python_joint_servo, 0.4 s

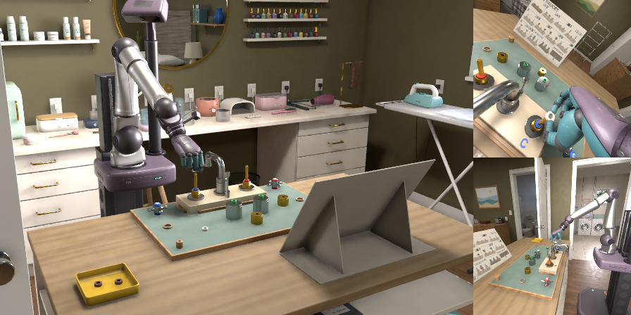R joints -10 4 -2 116 16 23 -13, 494 104 140, 0 10 -99, 98 18 2, 8, tips 18 27 106, 18 57 108, 6 44 68, -10 41 60, -22 41 54. Torso joints 573. Base. Camera 2002 -533 674, -85 45 -28, 47 89 1
arm.servo_j([-0.170, 0.071, -0.027, 2.025, 0.284, 0.394, -0.235])
arm.gripper.move(0.008)
arm.move_thumb(0.018, 0.027, 0.106)
arm.move_index(0.018, 0.057, 0.108)
arm.move_middle(0.006, 0.044, 0.068)
arm.move_ring(-0.010, 0.041, 0.060)
arm.move_little(-0.022, 0.041, 0.054)
torso.move(0.573)
base.move(0.000, 0.000, 0.000)

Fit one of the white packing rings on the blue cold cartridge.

arm.servo_j([-0.163, 0.087, -0.021, 2.040, 0.312, 0.359, -0.265])
arm.gripper.move(0.006)
arm.move_thumb(0.017, 0.028, 0.105)
arm.move_index(0.019, 0.054, 0.107)
arm.move_ring(-0.011, 0.042, 0.059)
arm.move_little(-0.021, 0.040, 0.053)
